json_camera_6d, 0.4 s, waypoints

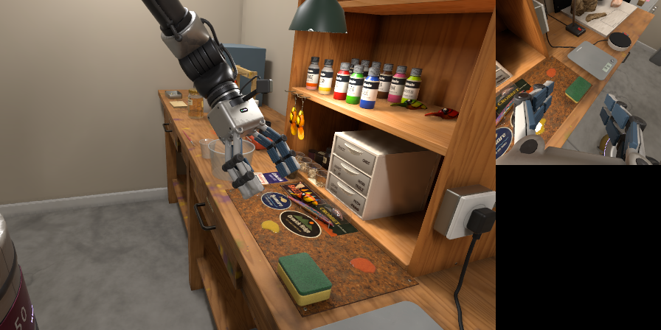R 42 24 568, 50 86 -8, -66 32 -68, 97. Camera 432, 6 -92 -40
{"arm": {"position": [0.042, 0.024, 0.568], "rotation": [0.560, -0.388, -0.732, -0.663, 0.320, -0.677], "gripper": 0.097}}

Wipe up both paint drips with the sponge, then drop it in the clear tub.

{"arm": {"position": [0.074, 0.076, 0.560], "rotation": [0.467, -0.155, -0.871, -0.826, 0.275, -0.492], "gripper": 0.090}}
